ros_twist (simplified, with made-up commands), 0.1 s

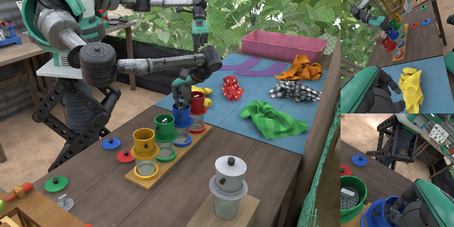R 450 -263 162, -1 -1 -100, -76 65 0, 0, tips 15 36 124, 16 54 126, 6 44 69, -9 40 61, -21 40 55. L 507 197 221, 0 0 -100, 0 100 0, 5, tips 15 -32 124, 15 -61 125, 6 -44 74, -10 -40 66, -21 -39 60. Base. Camera 470 -1146 649, -6 86 -51, 100 6 -1

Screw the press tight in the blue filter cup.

right_twist: {linear: {x: 0.004, y: -0.001, z: -0.007}, angular: {x: -0.04, y: -0.03, z: -1.90}}
right_gripper: {position: 0.000}
right_thumb: {thumb_x: 0.000, thumb_y: 0.000, thumb_z: 0.000}
right_index: {index_x: 0.000, index_y: 0.000, index_z: 0.000}
right_middle: {middle_x: 0.000, middle_y: 0.000, middle_z: -0.010}
right_ring: {ring_x: 0.000, ring_y: 0.000, ring_z: -0.010}
right_little: {little_x: 0.000, little_y: 0.000, little_z: 0.000}
left_twist: {linear: {x: 0.000, y: 0.000, z: 0.000}, angular: {x: 0.00, y: 0.00, z: 0.00}}
left_gripper: {position: 0.005}
left_thumb: {thumb_x: 0.000, thumb_y: 0.000, thumb_z: 0.000}
left_index: {index_x: 0.000, index_y: 0.000, index_z: 0.000}
left_middle: {middle_x: 0.000, middle_y: 0.000, middle_z: 0.000}
left_ring: {ring_x: 0.000, ring_y: 0.000, ring_z: 0.000}
left_little: {little_x: 0.000, little_y: 0.000, little_z: 0.000}
cmd_vel: {linear: {x: 0.000, y: 0.000}, angular: {z: 0.00}}
